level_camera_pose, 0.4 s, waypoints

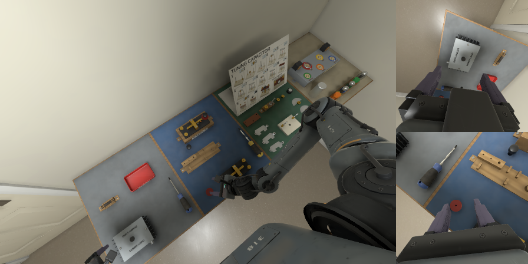R 80 878 63, -52 85 9, 16 0 99, 55. L -298 736 -200, 0 99 14, -69 -10 71, 94. Base. Head -36 69. Camera 956, 0 93 36, 100 0 0
R520719266448585509516500599055 L426684200500599514431490571094 B500500500 E500500

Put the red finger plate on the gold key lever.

R514725260434575493490500599055 E501500
